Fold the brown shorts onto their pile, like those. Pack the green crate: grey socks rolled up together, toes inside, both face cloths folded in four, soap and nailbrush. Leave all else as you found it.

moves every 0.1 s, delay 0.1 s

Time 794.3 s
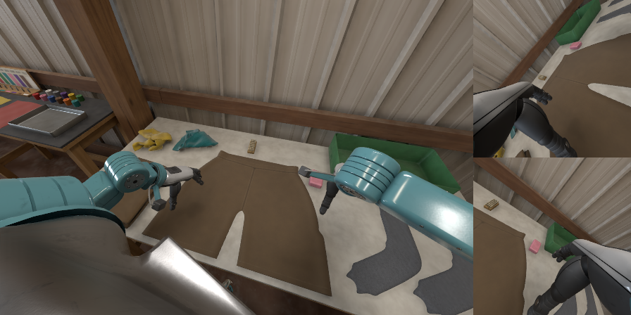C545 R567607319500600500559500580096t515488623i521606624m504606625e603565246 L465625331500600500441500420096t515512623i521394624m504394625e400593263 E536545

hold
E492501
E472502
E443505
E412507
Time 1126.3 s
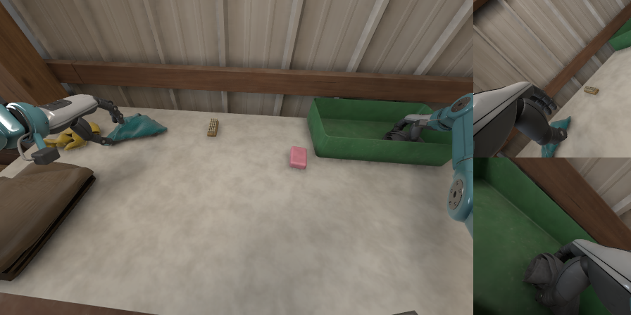C548 R650614371499600499521501598058t515510624i521583625m504583625e611571286 L428573338512591540475542413041t515481625i521426625m504426625e372545239 E492548

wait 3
Rt500498500i500502500m500502500
Rt500496500i500503500m500503500
hold
hold
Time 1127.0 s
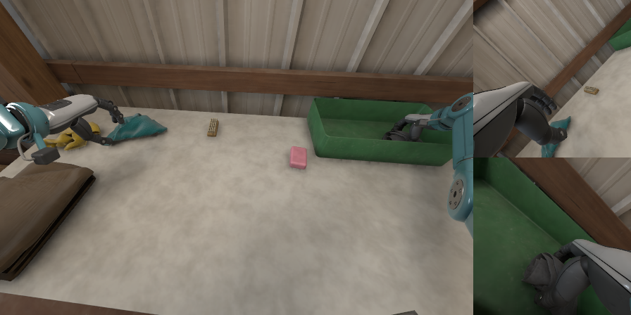C548 R650614371499600499521501598066t515506624i521587625m504587625e611571286 L428573338512591540475542413041t515481625i521426625m504426625e372545239 E492548

Ri500502500m500502500
R500499500t500497500i500504500m500503500
Ri500503500m500503500
hold
hold
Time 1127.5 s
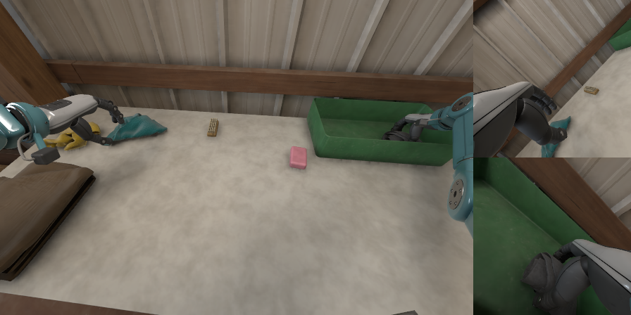C548 R650614371499600499521501598073t515503624i521591625m504591625e611571286 L428573338512591540475542413041t515481625i521426625m504426625e372545239 E492548

hold
Rt500498500i500502500m500502500
R500499500t500497500i500503500m500503500
Ri500503500
hold
Rt500498500i500502500m500502500
R500499500t500496500i500503500m500504500
hold
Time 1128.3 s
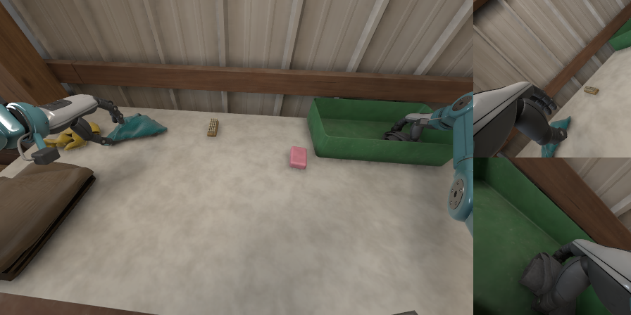C548 R650613371499600499521501598082t515498624i521596625m504596625e611571286 L428573338512591540475542413041t515481625i521426625m504426625e372545239 E492548

hold
hold
R500498500
R500495500
R500491500
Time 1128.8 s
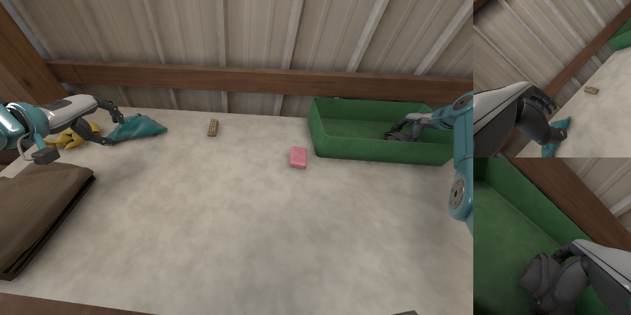C548 R650612371499600499521501598086t515496624i521597625m504598625e611570286 L428573338512591540475542413041t515481625i521426625m504426625e372545239 E492548

R500488500
R500484500
R500481500
R499480500
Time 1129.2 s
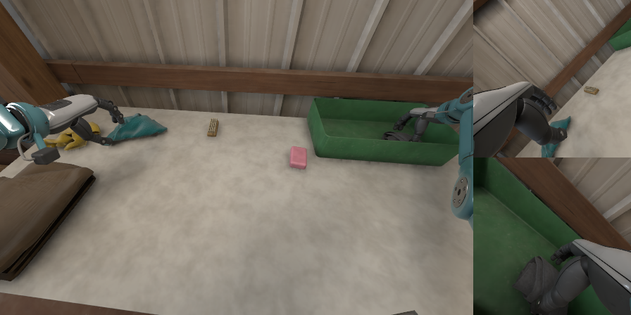C548 R650606371499600499521501598086t515496624i521597625m504598625e612569287 L428573338512591540475542413041t515481625i521426625m504426625e372545239 E492548

R499481500
R498481499501500500500
R497481499
R495482498501500500500
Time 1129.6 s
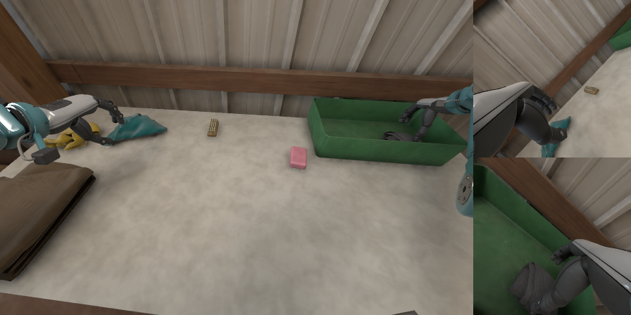C548 R649598371500600500521500598086t515496624i521597625m504598625e613568286 L428573338512591540475542413041t515481625i521426625m504426625e372545239 E492548

R495482498501500500500
R495482498502500499500
R495481498
R495481498501500500500
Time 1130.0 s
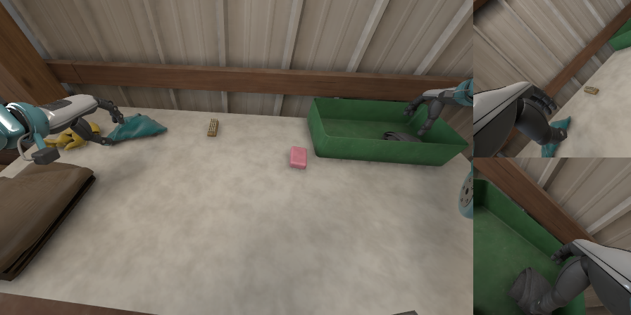C548 R647590370501600502521497598086t515496624i521597625m504598625e613568286 L428573338512591540475542413041t515481625i521426625m504426625e372545239 E492548

R495481499
R496484499501500500500
R497486499
R498490499501500500500
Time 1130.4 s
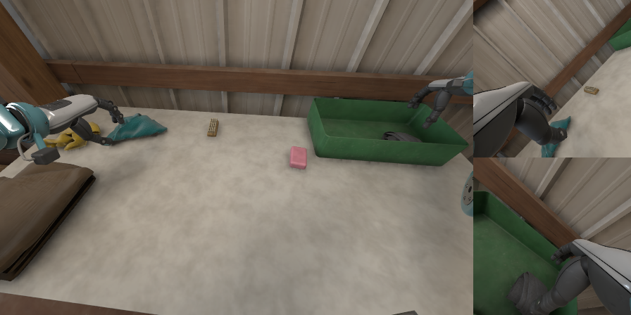C548 R646583369501600504521496598086t515496624i521597625m504598625e614567286 L428573338512591540475542413041t515481625i521426625m504426625e372545239 E492548

R498493499
hold
hold
hold
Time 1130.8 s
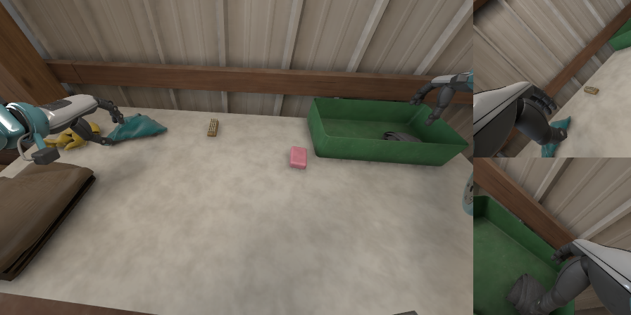C548 R645582369501600504521496598086t515496624i521597625m504598625e614566286 L428573338512591540475542413041t515481625i521426625m504426625e372545239 E492548

R500497500 L500498500
R500490500501500500500e500490498 L500491499e501500499
R500482499e500480496 L500482499e503497498
R501475498e500471496 L500475498501500500500e504492498
R500472499e499469498 L500471499e505490499
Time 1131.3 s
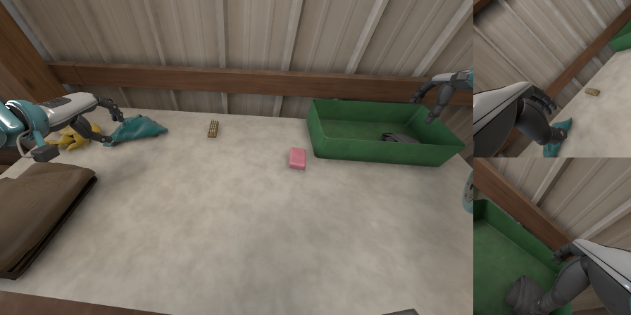C548 R645580371501600505521495598086t515496624i521597625m504598625e614564287 L427573339512591541475542413041t515481625i521426625m504426625e372548240 E492548

R500474501e498470499 L500474501e505489500
R500478501e498472499 L500478501e505489500
R500479500e498473498 L500479500e505489500
R500479500e498473498 L500479500e505490500
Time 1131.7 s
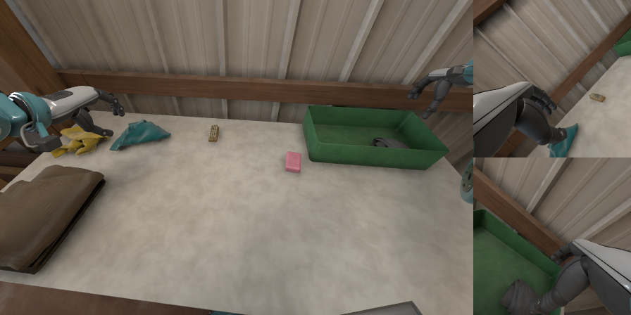C548 R644579375501600505521495598086t515496624i521597625m504598625e612561290 L427571343512590541475543413041t515481625i521426625m504426625e374552244 E492548

R500482501e498474498 L500482501e506491501
R500489501e497478498 L500489501499500500500e506494500
R499497501499500500500e498488499 L500496501e505501500
Le503504501
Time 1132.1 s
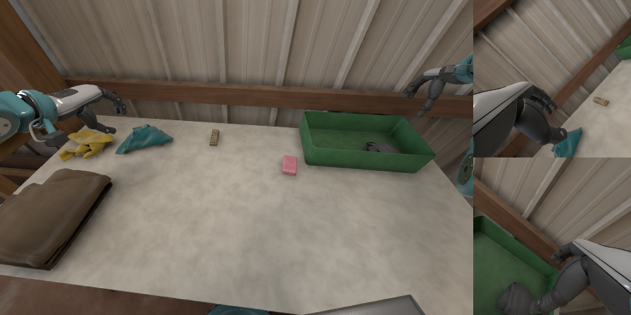C548 R644582378501600505521495598086t515496624i521597625m504598625e611561293 L426574347512591540475542413041t515481625i521426625m504426625e376559247 E492548

L500502501
hold
L500499499
hold
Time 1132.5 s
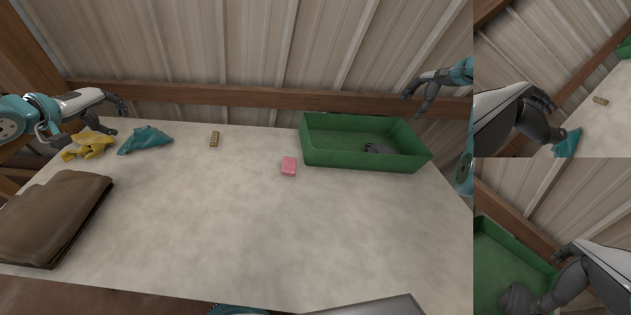C548 R644582379501600504521496598086t515496624i521597625m504598625e611561293 L426574347512591540475542413041t515481625i521426625m504426625e376560248 E492548

B500504497
B501513489
B502526478
B503539468
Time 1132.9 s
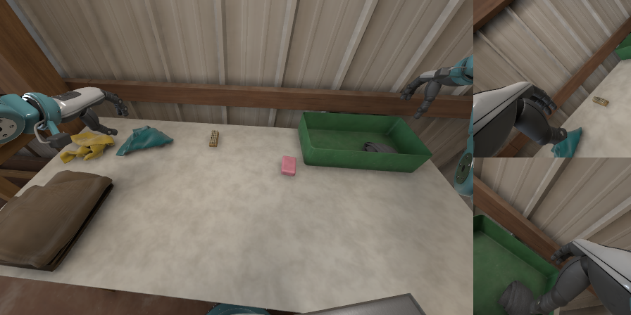C548 R644583379500600504521496598086t515496624i521597625m504598625e609561292 L426574347512591540475542413041t515481625i521426625m504426625e374560249 E492548

R498498500 B505550460
B506557454
B507561450
B507562449
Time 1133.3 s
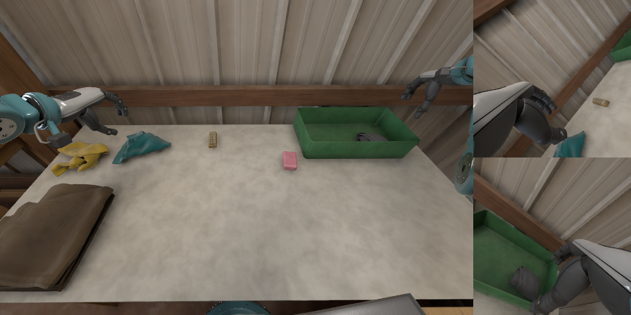C548 R644582379500600505521495598086t515496624i521597625m504598625e609561291 L426574347512591540475542413041t515481625i521426625m504426625e373560250 E492548

B506560450
B506555454
B505548460
B504539467
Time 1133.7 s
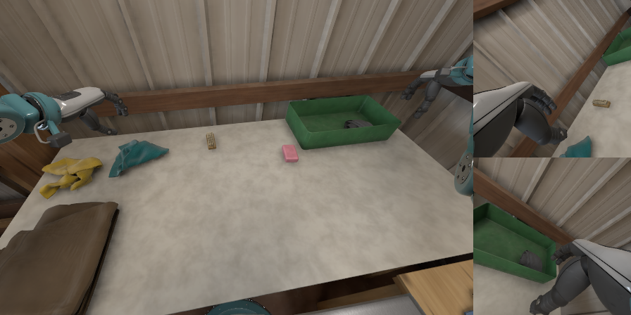C548 R644582379501600505521495598086t515496624i521597625m504598625e610561292 L426574347512591540475542413041t515481625i521426625m504426625e374560249 E492548

B502528477
B501514488
hold
hold
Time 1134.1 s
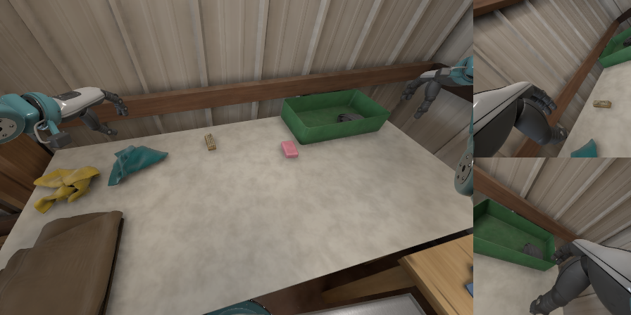C548 R644582379501600505521495598086t515496624i521597625m504598625e612561293 L427574347512591540475542413041t515481625i521426625m504426625e377560248 E492548

hold
hold
hold
hold
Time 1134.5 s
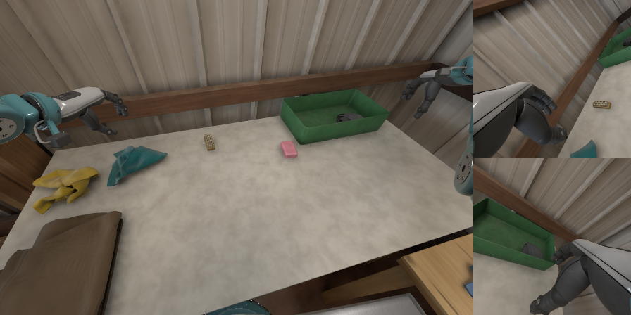C548 R644582379501600504521496598086t515496624i521597625m504598625e611561293 L426574347512591540475542413041t515481625i521426625m504426625e376560248 E492548

hold
E509498
E533493
E563486
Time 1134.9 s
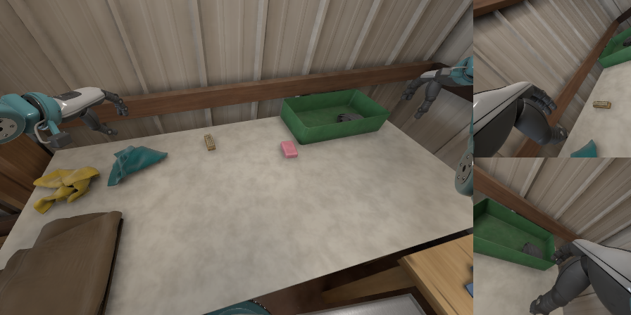C548 R647582376501600504523496597086t515496624i521597625m504598625e612561291 L429574348513591540473542413041t515481625i521426625m504426625e376560250 E493548

E586480
E589479
E569484
hold
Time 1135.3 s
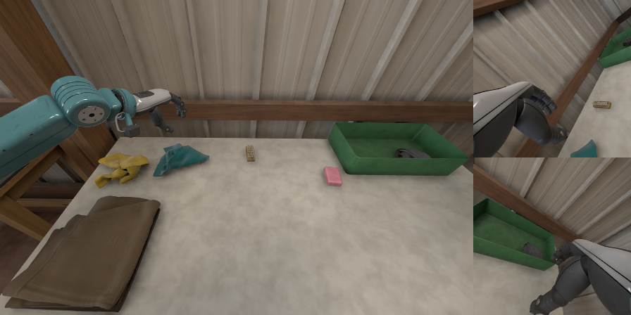C543 R687584319502600504554496584086t515496624i521597625m504598625e626562250 L472576366525591533446542427041t515481625i521426625m504426625e390562291 E513543

hold
hold
hold
hold
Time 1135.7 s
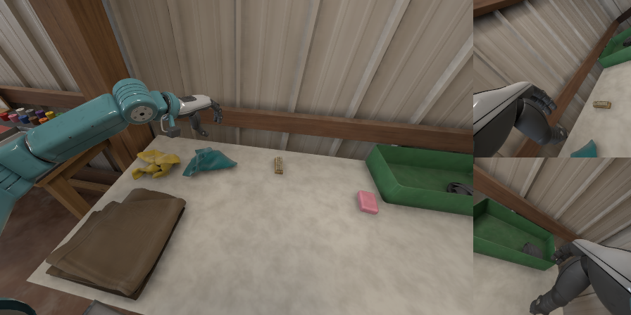C542 R695584301502600504562496578086t515496624i521597625m504598625e628563239 L485576368528591531439542432041t515481625i521426625m504426625e397562301 E518542

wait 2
R495500500501499501500t501507500i500494500m500495500 L498503501499499500500t500501500i500498500m500498500
R489501500501498501500t501512500i500488500m500489500 L496506502499498501500
R480501500503497502500t500512500i500489500m500488500 L493511505498497502500
R471502501504495504500t500506500i500497500m500498500 L490516507497496502500t500501500
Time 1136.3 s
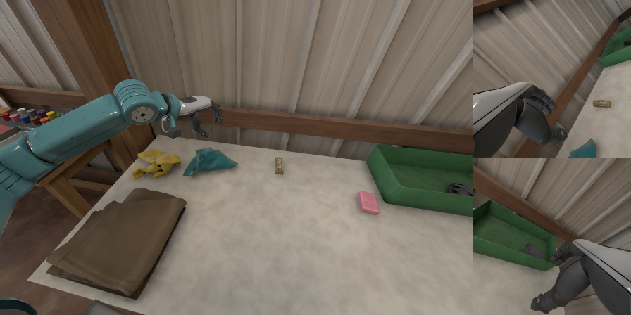C542 R692584301501600505561495579070t515505624i521588625m504590625e627567236 L484578368527591530440541431043t515482625i521424625m504424625e396562300 E518542

R463503502505493506500t500518499i500489500m500495499 L487521509496494503500
R459503502505492507500t500503500i500497500m500498500 L484523510495493504500
R456503502506492507500t501513499i500490499m500493499 L484524510495493504500
R456503502506492506500t500493500i500504500m500499500 L484524511495493503500
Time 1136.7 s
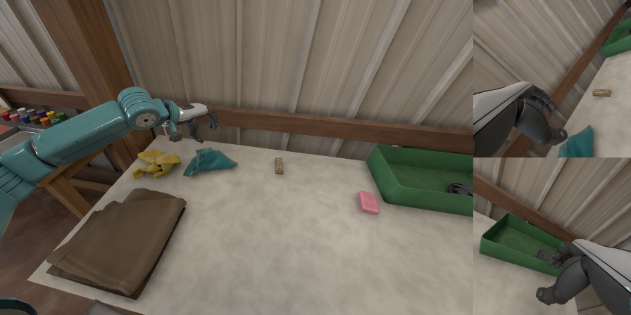C542 R676585302493599512553493585052t515516624i521580625m504585625e624578232 L478587372520594526445533424044t515482625i521424625m504424625e396564300 E518542

R456503502506492507500 L484525511495493503500
R456503502506492507500 L484525510495493504500
R455504502506491507500 L485524510495493504500
R456504502506491507500 L485523510495493503500
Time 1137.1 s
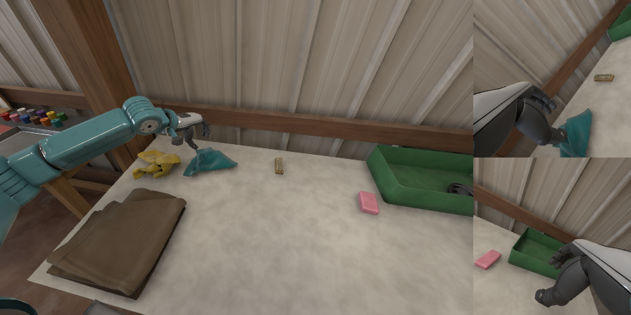C542 R657586303483597520544489589058t515511624i521584625m504584625e618588229 L471598376513597521451525416044t515482625i521424625m504424625e397566300 E518542

R456504502505492508500 L485523510495493503500
R456504502505493509500 L486523510496493503500
R457505502504492509500e480518503 L488523509496494503500
R457506503504492509500 L489522508496494502500
